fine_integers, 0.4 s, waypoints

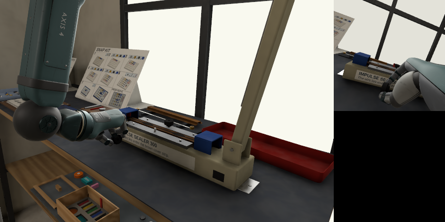R 133 -436 57, 33 -50 -80, -28 -86 43, 11, tips 15 29 124, 15 65 125, 6 45 64. Base. Camera -354 -82 310, 63 -72 -28, -74 -67 3
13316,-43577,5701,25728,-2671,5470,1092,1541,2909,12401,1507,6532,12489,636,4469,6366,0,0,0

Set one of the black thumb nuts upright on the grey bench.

12902,-43595,5666,24865,-4857,7894,0,1544,3758,12192,1627,5814,12318,635,4473,6358,0,-1,1
